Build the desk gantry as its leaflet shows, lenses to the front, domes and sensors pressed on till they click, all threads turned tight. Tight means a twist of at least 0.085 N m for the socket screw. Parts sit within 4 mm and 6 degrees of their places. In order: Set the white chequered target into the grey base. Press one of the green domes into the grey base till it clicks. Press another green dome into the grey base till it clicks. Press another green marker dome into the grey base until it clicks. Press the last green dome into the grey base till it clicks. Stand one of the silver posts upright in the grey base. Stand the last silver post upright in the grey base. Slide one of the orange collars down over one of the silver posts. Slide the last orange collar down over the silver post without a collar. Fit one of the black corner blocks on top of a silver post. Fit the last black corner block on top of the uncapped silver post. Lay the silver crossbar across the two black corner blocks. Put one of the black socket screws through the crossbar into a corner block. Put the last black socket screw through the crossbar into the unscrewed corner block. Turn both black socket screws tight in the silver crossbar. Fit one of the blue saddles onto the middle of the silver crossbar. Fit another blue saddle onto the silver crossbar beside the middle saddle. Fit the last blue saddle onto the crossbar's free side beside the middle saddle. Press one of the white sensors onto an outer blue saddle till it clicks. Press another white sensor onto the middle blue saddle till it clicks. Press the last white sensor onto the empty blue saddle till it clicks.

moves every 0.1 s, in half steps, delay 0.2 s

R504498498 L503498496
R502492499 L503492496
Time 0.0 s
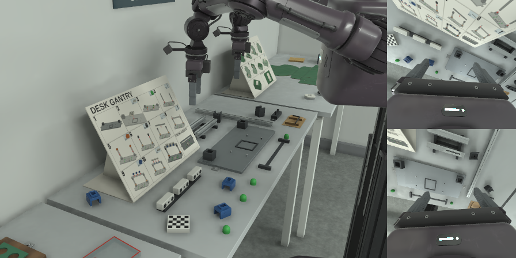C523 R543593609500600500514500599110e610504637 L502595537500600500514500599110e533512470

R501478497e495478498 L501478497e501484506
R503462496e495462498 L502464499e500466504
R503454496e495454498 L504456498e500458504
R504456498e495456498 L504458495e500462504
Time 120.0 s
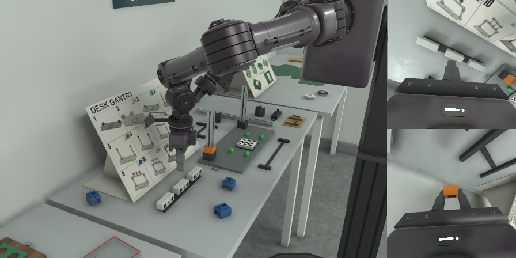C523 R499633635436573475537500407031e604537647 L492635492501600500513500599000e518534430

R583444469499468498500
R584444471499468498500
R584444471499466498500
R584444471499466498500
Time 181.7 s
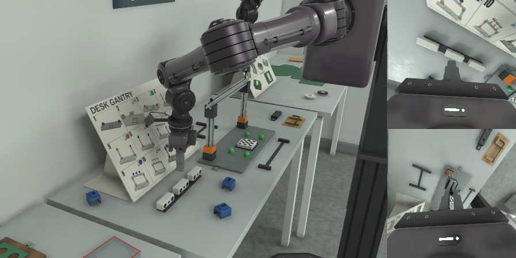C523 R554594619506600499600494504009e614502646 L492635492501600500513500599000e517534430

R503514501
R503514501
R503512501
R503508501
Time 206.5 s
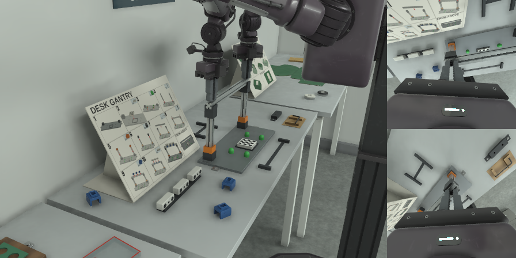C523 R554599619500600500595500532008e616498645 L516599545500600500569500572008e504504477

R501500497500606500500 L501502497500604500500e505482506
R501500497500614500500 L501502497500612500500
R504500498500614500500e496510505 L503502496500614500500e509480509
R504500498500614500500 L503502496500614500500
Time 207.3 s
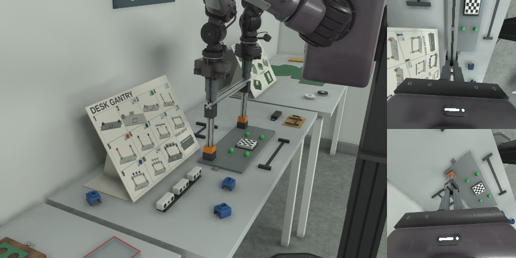C523 R554599619500600500531500405008e617505647 L515599546500600500573500432008e507496479

R501500497500614500500 L501502497500614500500e512476514
R501500497500614500500 L501502497500614500500
R501500497500616500500e493508499 L501502497500614500500
R501500497500616500500 L501502497500614500500e503498505
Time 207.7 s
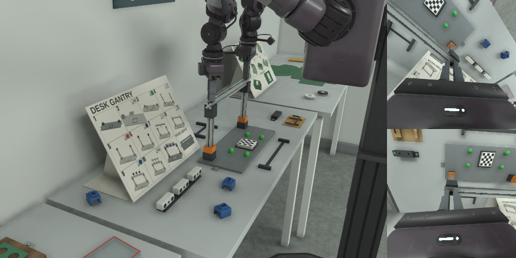C523 R554599619500600500447500415008e617507648 L516599545500600500495500400008e510490482

R501500497500616500500 L500502496500614500500
R501500497500616500500 L500502496500614500500e497504504
R501500497500616500500e495498498 L501502497500614500500
R501500497500616500500e494490496 L501502497500614500500e496508502
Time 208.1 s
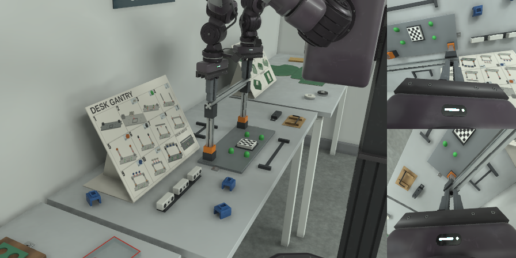C523 R554599619500600500403500477008e617508649 L515599545500600500427500431008e511489482

R501500497500616500500 L503502496500614500500
R501500497500616500500 L501502497500614500500e497504504
R501500497500614500500 L501502497500614500500
R501500497500614500500e495494498 L501502497500612500500e500502504
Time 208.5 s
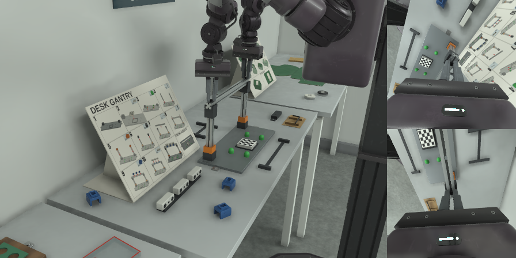C523 R554599619500600500421500561008e617508649 L516599545500600500401500512008e511489482

R501500497500616500500e494486496 L503502496500614500500e496506502
R501500497500616500500 L502502495500614500500
R501500497500616500500e498504501 L500502496500614500500
R502500499500616500500 L501502497498614501500
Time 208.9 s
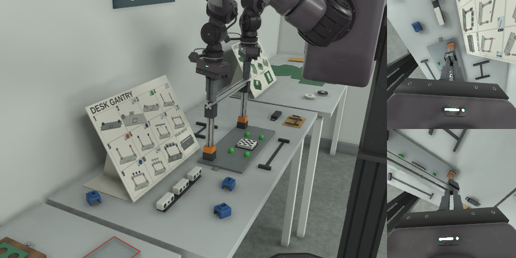C523 R554599619500600500496500600008e617508649 L516599545500600500445500583008e511488482

R501500497500588500500 L503502496498588501500
R501500497500542500500 L503502496500542500500
L501502497
hold
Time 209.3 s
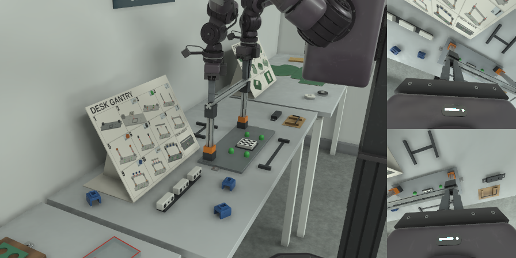C523 R554599619500600500563500577008e618510649 L516599545500600500513500599008e514485484

hold
hold
R501500497500500500511 L503502496500498500511
hold
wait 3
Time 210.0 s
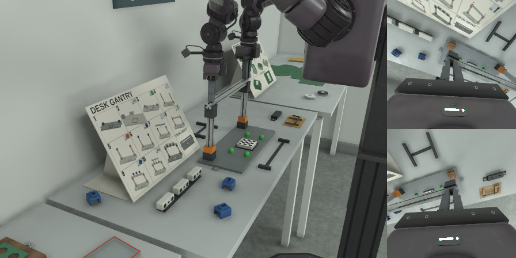C523 R554599619500600500565500576008e617510649 L516599545500600501515500599008e514484484

hold
R502496499500474500500 L501498497500474500500
R502496499500426500500e494490496 L501498497500428500500
R501498497500396500500 L502498499500396500500
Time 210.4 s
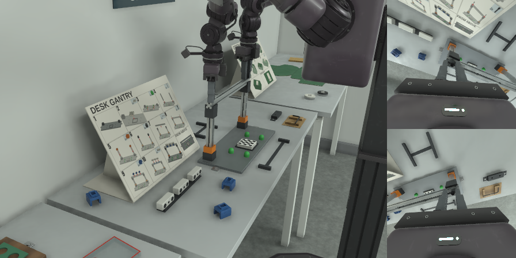C523 R554600619500600500562500578019e618510649 L516600545500600500512500599019e513485484

R500498496501386502500 L501498497500388500500
R501498497501384502500e495488496 L501500497500386500500
R501498497502384499500 L501500497500386500500e488522495
R501498497502384499500 L501498497500386500500
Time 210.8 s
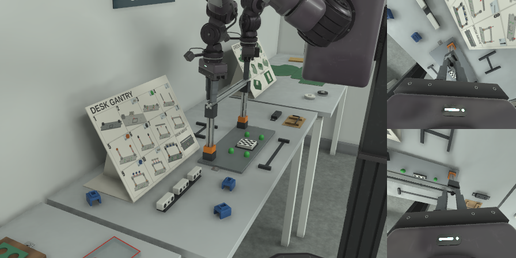C523 R554599619500600500490500599019e618508648 L516599545500600500440500580019e510491481

R503500496500386500500 L501498497501386502500
R502498499500386500500e495488496 L502500499500386500500
R502498499500384500500 L502500499500388500500
R501498497500384500500 L501498497500388500500e491520496
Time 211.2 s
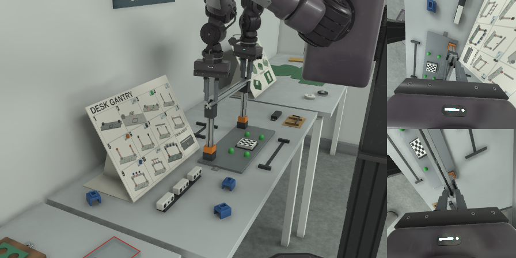C523 R554600619500600500417500555019e617505648 L516599545500600500400500505019e507496479

R501498497500384500500 L503498496500386500500
R504498498500386500500e492484493 L503498496501386502500
R503498496500386500500 L501500497501386502500
R501498497500384500500 L501500497500386500500e494520501
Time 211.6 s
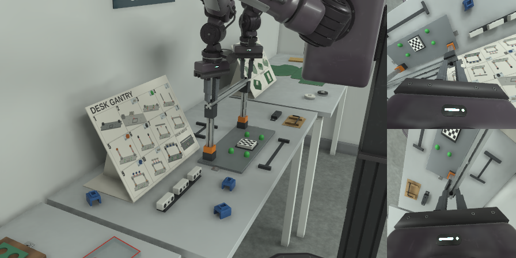C523 R554599619500600500404500471019e616502647 L516599545500600500432500427019e505501478

R501500497500384500500e492498497 L501500497500386500500
R501498497500384500500 L502498499500386500500e500498504
R502498499500384500500e496500500 L502498499500386500500
R502498499501384502500 L502498499500386500500e499504503
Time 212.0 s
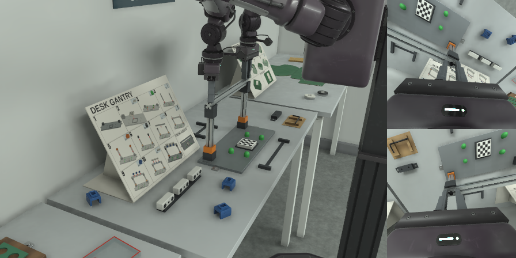C523 R554599619500600500462500408019e616500646 L515599545500600500512500401019e504503477

R504500498500386500500e498508501 L503500496500386500500e502496504
R501498497500386500500 L501498497500388500500
R501498497500384500500 L501498497500386500500e499504503
R501498497500384500500 L501500497500386500500e501496506
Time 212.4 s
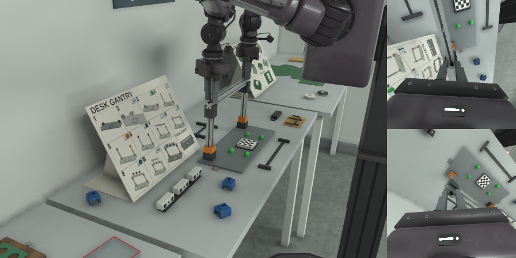C523 R554599619500600501537500407019e616501646 L516599545500600500577500436019e504503477

R501498497500386500500e494508501 L501500497500388500500
R502498499500386500500 L503500496500386500500e496508497
R502500499500384500500 L501498497500386500500e502496504
R501498497500410500500 L502498499500412500500
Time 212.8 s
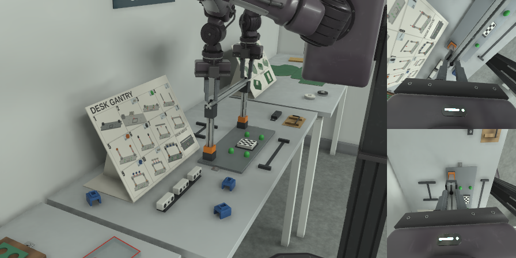C523 R554599619500600500595500469019e616501646 L515599545500600500598500517019e504504477

R503498496502458499500 L502500499500458500500
L501500497
R501498497500500500500
hold
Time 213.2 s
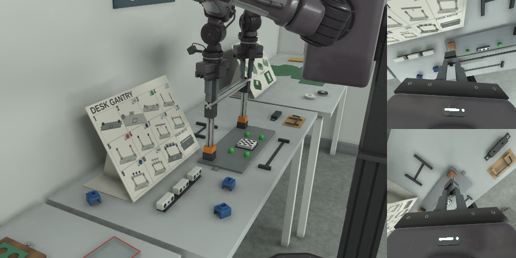C523 R554599619500600500595500531019e616500646 L516599545500600500570500571019e504504477

R502498499500500500481 L501498497500500500481
hold
hold
hold
hold
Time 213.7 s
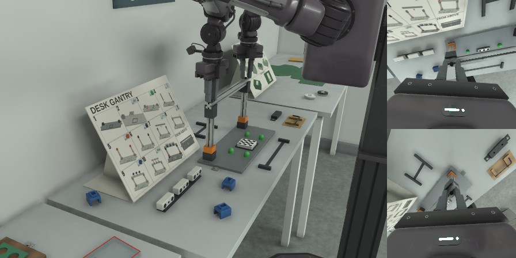C523 R554599619500600500595500531019e616500646 L515599545500600500570500572019e504504477

hold
hold
hold
R501500497500526500500 L504500498500526500500e503492505
R501500497500574500500 L504500498500572500500
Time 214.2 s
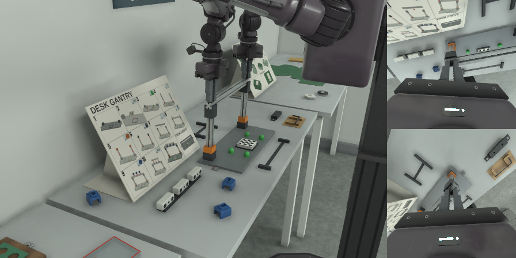C523 R554599619500600500595500531009e616500646 L515599545500600500570500572009e504504477

R504500498500604500500 L501500497500604500500e505480506
R504500498500614500500 L501500497502612499500
R501502497500616500500 L501502497500612500500e506482508
R501502497501616502500 L503502496500614500500
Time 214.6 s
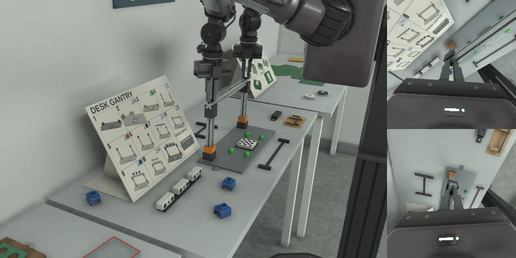C523 R554599619500600500596500474009e616502647 L515599545500600500598500522009e505501478

R501502497501614502500e496510502 L504502498500614500500e510478511
R501502497500614500500 L501502497500614500500
R501502497500616500500 L501502497500614500500e512478514
R502502499500616500500 L501502497500614500500
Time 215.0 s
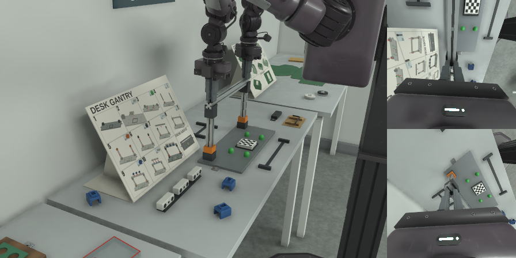C523 R554599619500600500531500405009e617505648 L516599545500600500573500431009e507495480

R502502499500616500500 L501502497500614500500
R501502497500616500500e496508502 L501502497500614500500e514476515
R503502496500614500500 L500502496500614500500e507488510
R503502496500616500500 L501502497500614500500
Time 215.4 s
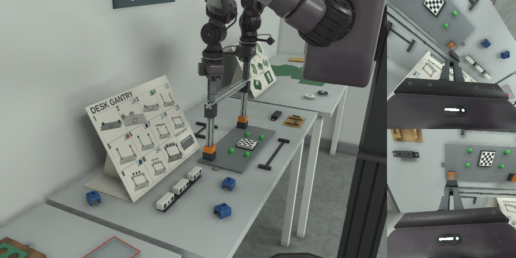C523 R554599619500600500446500416009e617508648 L516599545500600500494500400009e510489482

R501500497500616500500e494506501 L501502497500614500500e500502504
R501500497500616500500e492492497 L501500497500614500500e499506503
R501500497500616500500 L501500497500614500500e496508502
R501500497500616500500 L501500497500614500500e496506502
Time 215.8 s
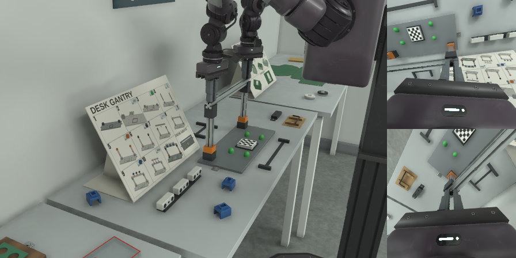C523 R554599619500600500403500477009e617509649 L516599545500600500427500432009e511489482

R501500497500616500500 L503500496500614500500
R501500497500616500500e493500499 L502500499500614500500e499502503
R501500497500616500500e491488496 L502500499500616500500
R501500497500616500500 L501500497500616500500e496506500
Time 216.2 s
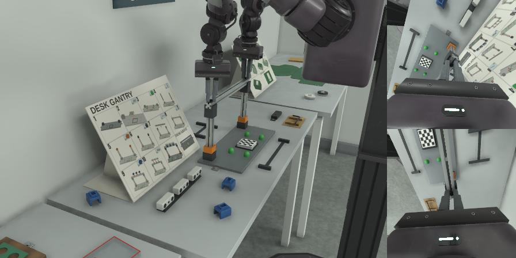C523 R554599619500600500427500569009e617509649 L516599545500600500402500522009e511489482

R501500497500618500500 L501500497500614500500
R502500499500618500500e496508502 L501500497500614500500e498506501
R502500499500616500500 L501500497500614500500
R501500497500616500500 L503500496499614498500
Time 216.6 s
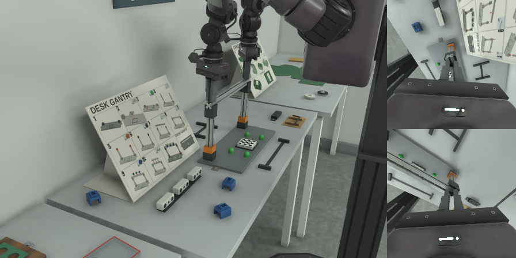C523 R554600619500600500508500600009e617509649 L515599545500600500454500589009e511489482

R501500497500590500500 L503500496500588500500
R501500497500542500500e498498501 L501500497500542500500
L501500497500512500500
R500500496500502500500
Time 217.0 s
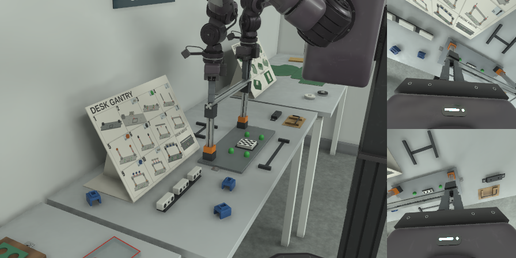C523 R554600619500600500564500577009e617511649 L516600545500600500514500599008e512486483

hold
hold
R499500498 L502500499
hold
R497500499 L502500499
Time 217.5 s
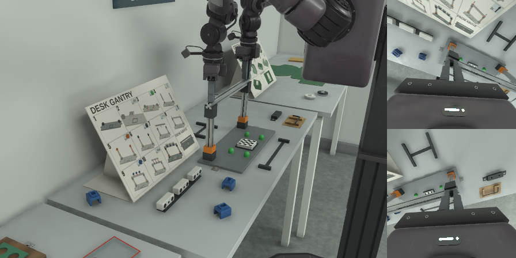C523 R554600619500600500565500576009e617510649 L516600545500600500515500599008e512486484

R497500499
L504500498
hold
hold
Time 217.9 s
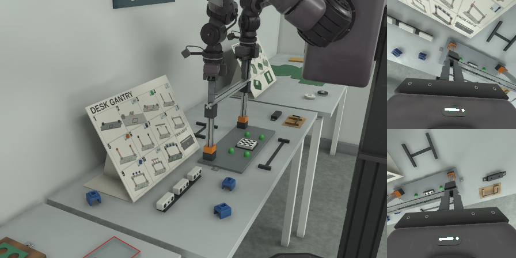C523 R553600619500600500565500576009e617510649 L516600545500600500514500599008e512486484

hold
R501500497501500502515 L502500499500500500540
L502500499500500500540
L502500499502500499540
L501500497502500499540
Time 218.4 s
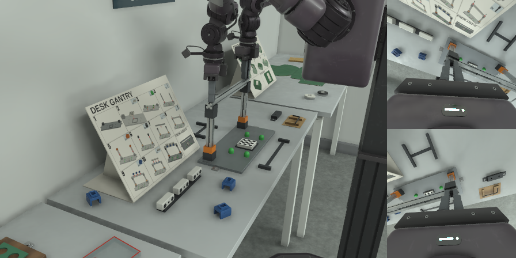C523 R553600620500600500565500576009e617510649 L516600545500600499514501599008e512486484

L501500497500500500540
R501498497 L501498497500500500535
L501498497
hold
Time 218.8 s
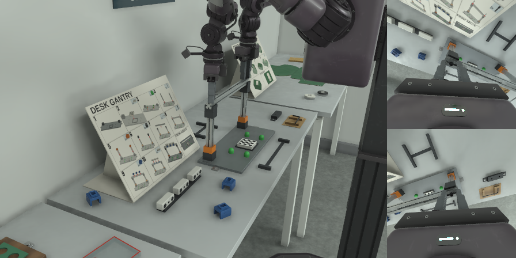C523 R553600619500600500565500576024e617511649 L516600546500600500514500599042e512486484

hold
hold
R501498497
hold
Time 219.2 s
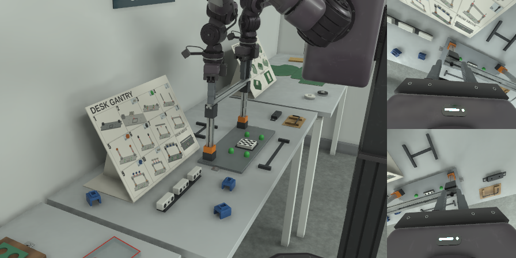C523 R553600620500600500565500576024e617511649 L516600546500600500514500599048e512486484

R501492497 L501494497
R502484499e498488496 L501484497
R507478505500498500500e507478496 L504472494500498500500
R514476515e517482498 L506462486499492498500
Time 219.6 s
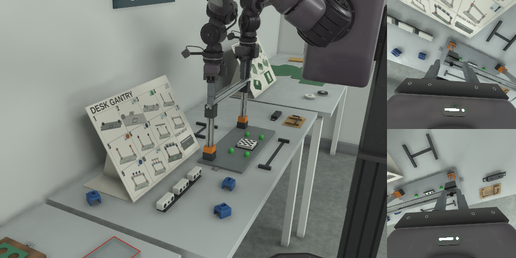C523 R553599620500600500565500576024e618509649 L516599545500600500514500599056e513486483

R524484533500496500500e530498502 L511466469500484496500
R534502550500494500500e546512506 L516480452501474493500
R542522564500492500500 L520506438502462490500
R546542573500492500500 L523534427503454487500e480550421
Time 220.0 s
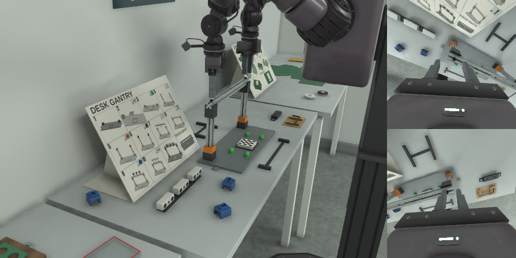C523 R556595624500600500563500578024e623508649 L517592542502600500508500600056e514483478

R548554576502492499500 L523556423504450487500e471586405
R549558574502490499500 L523570426506448486500e478610395
R548560572500490500500 L521578431506446486500e494618395
R548562572500490500500 L522582437507448487500e514616401
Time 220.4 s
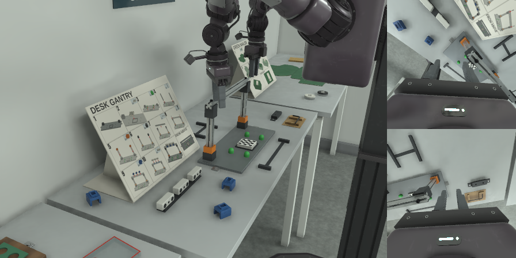C523 R566604640500600500558500581024e635514650 L522599528510599504475498597056e510494459

R548566572502490499500e526536498 L521586444508448489500e531606403
R544570569503490501500e515536499 L518588448508448489500e545588412
R540572560501492502500e505528502 L513588451509450491500e557566426
R532564549500492500500e495520503 L512586453509454491500e553548441
